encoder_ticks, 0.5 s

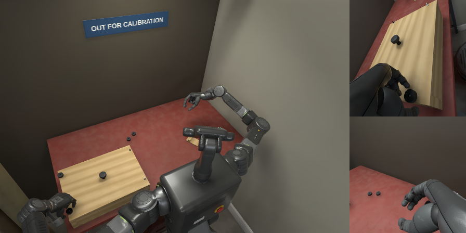R joints 70 67 -56 86 116 -59 7, 521 -293 1093, -10 64 -76, 96 25 9, 22, tips 15 28 125, 24 66 125, 6 66 126, -10 41 66, -21 39 60. L joints 76 112 -88 105 128 -63 -74, 255 497 964, -1 0 -100, -58 81 1, 26, tips 15 -19 125, 15 -75 126, 6 -44 74, -10 -40 66, -21 -39 60. Torso joints 320. Base. Camera -318 369 2026, 59 -41 -69, -49 -87 9
2839,2808,1410,3030,3373,1381,2129,22,15,28,125,24,66,125,6,66,126,-10,41,66,-21,39,60,2911,3317,1049,3243,3510,1336,1203,26,15,-19,125,15,-75,126,6,-44,74,-10,-40,66,-21,-39,60,320,0,0,2048

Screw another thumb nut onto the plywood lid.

2840,2808,1411,3030,3373,1380,2130,22,15,28,124,24,65,125,6,66,125,-10,40,65,-21,39,59,2879,3377,1052,3327,3449,1497,1416,26,15,-19,124,15,-75,126,6,-44,74,-10,-40,66,-21,-39,60,319,0,0,2048
